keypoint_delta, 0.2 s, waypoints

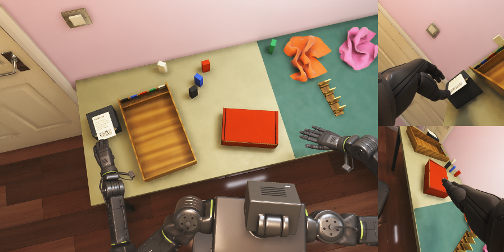R 442 1277 322, 0 100 1, -82 0 58, 25, tips 47 87 62, 22 121 81, 4 129 86, -14 118 87, -34 103 72. L -390 1315 347, -22 74 63, 26 67 -70, 28, tips 13 -19 105, 17 -59 105, 4 -60 105, -10 -60 102, -23 -62 92. Base. Camera 1448, -4 95 31, 100 5 0

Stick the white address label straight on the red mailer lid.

R500500500496500503504500497t499501500i500500500r500504495l500500500 L494521515499499499499499499t500500500i500500500r500500500l500500500
